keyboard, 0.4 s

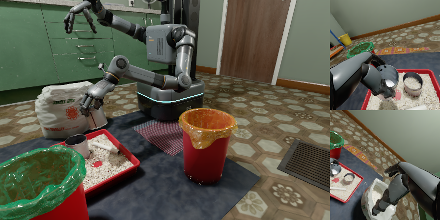R -404 -37 922, 0 100 0, -79 0 -61, 96, tips 17 -13 122, 29 106 124, 6 107 125, -18 107 121. L -308 275 667, -33 94 6, 35 7 93, 69, tips 17 -2 124, 27 -87 125, 6 -88 125, -14 -43 56. Camera 556, 0 39 92, 100 1 0

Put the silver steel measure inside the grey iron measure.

L> a83 f32 w11 i6 e2 j11 x15
